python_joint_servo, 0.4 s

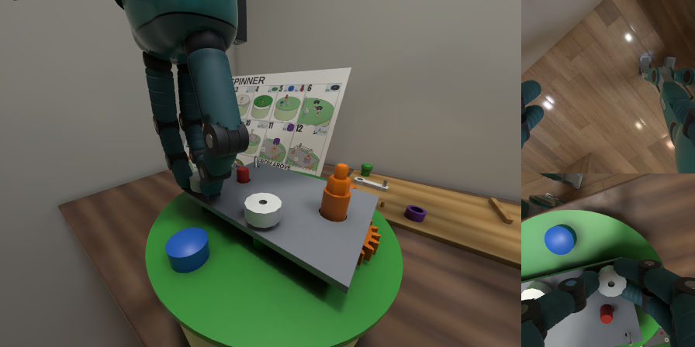R joints 98 39 -69 114 96 -92 71, 344 -6 153, 0 1 -100, 90 43 0, 13, tips 0 -15 144, 12 13 145, -12 17 146. L joints 90 128 -56 127 -56 101 -63, 233 420 302, 1 0 -100, -1 -100 0, 112, tips 0 65 146, 12 -64 147, -12 -64 147. Torso joints 478. Base. Head -14 24. Camera 198 -22 216, 89 -22 -41, -24 -97 0
right.servo_j([1.715, 0.674, -1.204, 1.988, 1.684, -1.601, 1.232])
right.gripper.move(0.013)
right.move_thumb(0.000, -0.015, 0.144)
right.move_index(0.012, 0.013, 0.145)
right.move_middle(-0.012, 0.017, 0.146)
left.servo_j([1.573, 2.225, -0.970, 2.210, -0.975, 1.760, -1.104])
left.gripper.move(0.112)
left.move_thumb(0.000, 0.065, 0.146)
left.move_index(0.012, -0.064, 0.147)
left.move_middle(-0.012, -0.064, 0.147)
torso.move(0.478)
base.move(0.000, 0.000, 0.000)
head.move(-0.244, 0.421)

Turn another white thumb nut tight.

right.servo_j([1.716, 0.675, -1.207, 1.989, 1.686, -1.606, 1.249])
right.gripper.move(0.012)
right.move_thumb(0.000, -0.016, 0.144)
right.move_index(0.012, 0.014, 0.145)
right.move_middle(-0.012, 0.018, 0.146)
left.servo_j([1.573, 2.224, -0.969, 2.211, -0.975, 1.761, -1.102])
left.move_thumb(0.000, 0.066, 0.146)
left.move_middle(-0.012, -0.065, 0.147)
